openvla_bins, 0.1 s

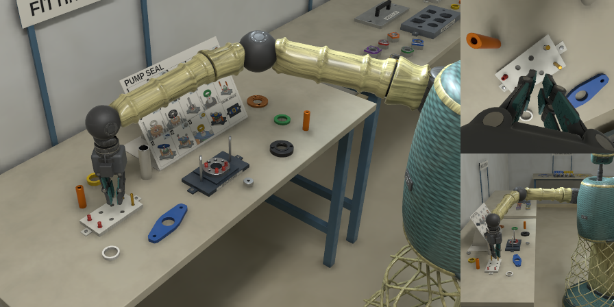R -313 110 1608, 2 81 58, 100 0 -3, 15. Base. Camera 1112, 0 -81 -58

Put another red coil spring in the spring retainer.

121 136 125 128 134 132 35 128 128 128
